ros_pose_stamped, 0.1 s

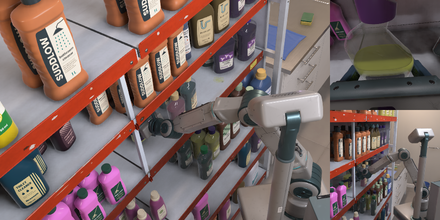R 414 593 1194, 65 65 -39, 71 -70 0, 94. Camera -696 440 2370, 70 1 -71, -10 -99 -12
pose: {position: {x: 0.4138, y: 0.5928, z: 1.1940}, orientation: {x: -0.770, y: -0.321, z: -0.510, w: 0.211}}
gripper: {position: 0.0944}

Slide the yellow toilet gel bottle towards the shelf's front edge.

pose: {position: {x: 0.3813, y: 0.5586, z: 1.1941}, orientation: {x: -0.770, y: -0.321, z: -0.509, w: 0.210}}
gripper: {position: 0.0843}
